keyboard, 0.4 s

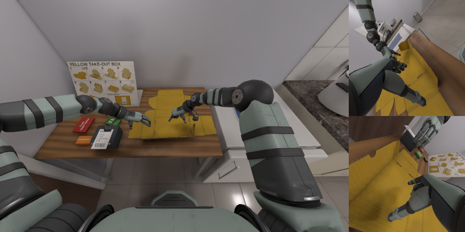R 18 578 415, 0 100 -3, -99 0 12, 60, tips 13 -10 103, 12 89 104, 5 37 62, -8 34 56. L -182 523 340, 8 100 2, -98 8 -16, 81, tips 13 11 103, 18 -89 104, 3 -89 105, -11 -90 102. Base. Head 0 52. Camera 632, 0 79 62, 100 0 0

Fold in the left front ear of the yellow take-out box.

R> s1 L> a24 f18 s68 l1
